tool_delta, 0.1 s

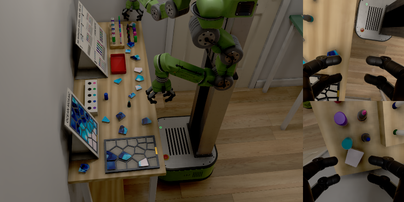R -76 1247 1852, 0 100 0, -100 0 8, 51, tips 18 -34 133, 18 33 133, -18 33 133, -18 -33 133. L 93 1175 1043, 0 100 0, 97 0 22, 40, tips 19 28 131, 18 -28 130, -18 -28 131, -18 28 130. Base. Camera 1302, 3 75 66, 100 -4 0

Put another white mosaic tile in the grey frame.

R501500515500500503499t500500500i500500500m500500500r500500500 L500500500500500500500i500500500m500500500r500500500 B500500500
